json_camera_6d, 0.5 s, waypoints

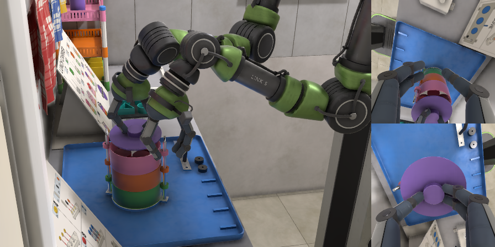R -126 10 1200, 2 83 56, 100 -2 1, 31, tips 0 -25 145, 12 24 147, -12 24 146. L -39 61 1068, -2 89 46, -90 19 -40, 30, tips 0 24 145, 12 -23 146, -12 -23 146. Base. Camera 761, 2 -89 -45
{"right": {"position": [-0.126, 0.010, 1.200], "rotation": [-0.018, -0.565, 0.825, 1.000, -0.022, 0.006], "gripper": 0.031, "thumb": [0.000, -0.025, 0.145], "index": [0.012, 0.024, 0.147], "middle": [-0.012, 0.024, 0.146]}, "left": {"position": [-0.039, 0.061, 1.068], "rotation": [0.440, 0.418, -0.795, -0.898, 0.186, -0.400], "gripper": 0.030, "thumb": [0.000, 0.024, 0.145], "index": [0.012, -0.023, 0.146], "middle": [-0.012, -0.023, 0.146]}, "base": [0.000, 0.000, 0.000]}

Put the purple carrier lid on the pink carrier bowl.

{"right": {"position": [-0.126, 0.013, 1.202], "rotation": [-0.017, -0.565, 0.825, 1.000, -0.022, 0.006], "gripper": 0.017, "thumb": [0.000, -0.015, 0.142], "index": [0.012, 0.014, 0.144], "middle": [-0.012, 0.015, 0.144]}, "left": {"position": [-0.039, 0.061, 1.068], "rotation": [0.440, 0.418, -0.795, -0.898, 0.186, -0.400], "gripper": 0.030, "thumb": [0.000, 0.024, 0.145], "index": [0.012, -0.023, 0.146], "middle": [-0.012, -0.023, 0.146]}, "base": [0.000, 0.000, 0.000]}
